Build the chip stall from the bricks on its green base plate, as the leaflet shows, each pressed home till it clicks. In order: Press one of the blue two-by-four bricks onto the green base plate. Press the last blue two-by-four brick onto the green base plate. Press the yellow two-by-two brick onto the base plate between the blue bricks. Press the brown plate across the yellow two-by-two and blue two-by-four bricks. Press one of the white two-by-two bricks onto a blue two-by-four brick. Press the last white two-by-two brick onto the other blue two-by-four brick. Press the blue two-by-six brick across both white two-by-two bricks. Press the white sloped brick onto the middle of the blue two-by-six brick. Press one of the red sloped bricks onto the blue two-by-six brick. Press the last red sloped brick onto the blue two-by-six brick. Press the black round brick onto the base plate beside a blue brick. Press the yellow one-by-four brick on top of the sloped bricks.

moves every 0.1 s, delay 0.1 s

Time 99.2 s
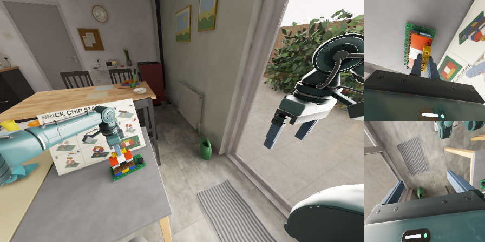C532 R571558315500600499405500470110e623516264 L424613356500600500444500583015e403547285

L500507500
L500502500
L500501500
L500501500500501500511
hold
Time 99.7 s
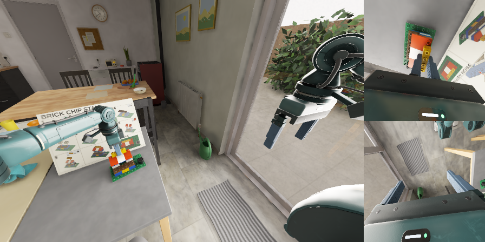C532 R572558315500600499405500470110e623516263 L424612355500600499444500583015e403546284

hold
hold
L500499500
hold
hold
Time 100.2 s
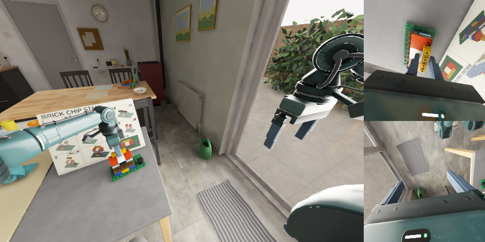C532 R572558315500600499405500470110e623516263 L424613355500600499445500583026e403547284

hold
L500488500500500500540
L500474500500500500540
L500459500500499500540
L501453497499500500540e498475498
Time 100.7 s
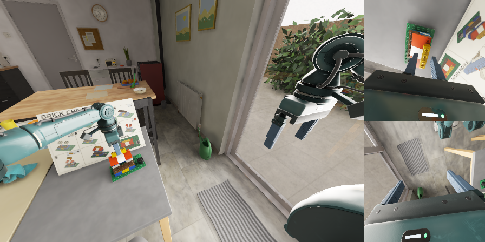C532 R572558315500600499405500470110e623516263 L424607355500600500445500583037e402544284

L504459482499500500534e485474488
L506473465
L506489456
L506501456
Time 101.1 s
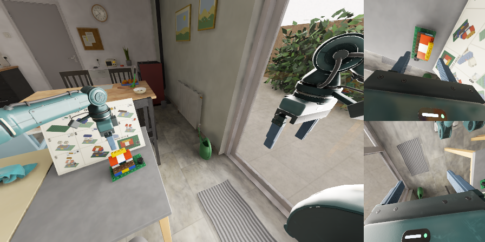C532 R572558315500600499405500470110e623516263 L425590346499600499444500583078e392534276

L505507466
L503508478
L502506489
hold
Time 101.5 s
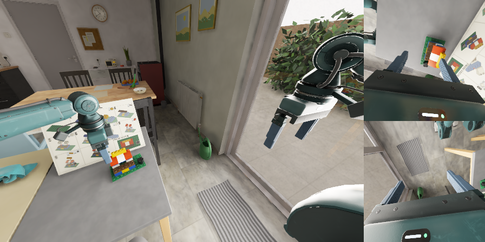C532 R572558315500600499405500470110e623516263 L426592334499600500444500583080e386535270

hold
hold
hold
hold
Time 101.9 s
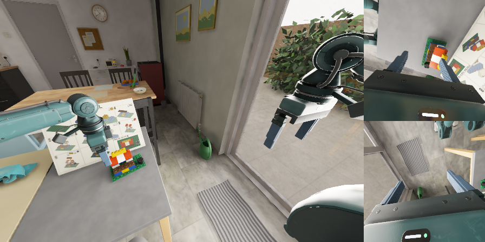C532 R572558315500600499405500470110e623516263 L427592333499600499444500583080e386535270

hold
hold
hold
hold
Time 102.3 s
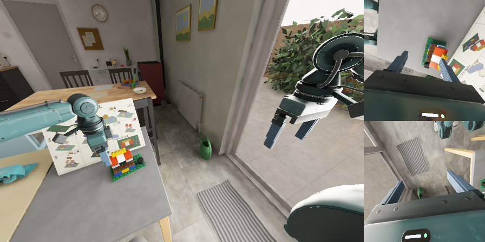C532 R572558315500600499405500470110e623516263 L427592333499600499444500583080e386535270

done
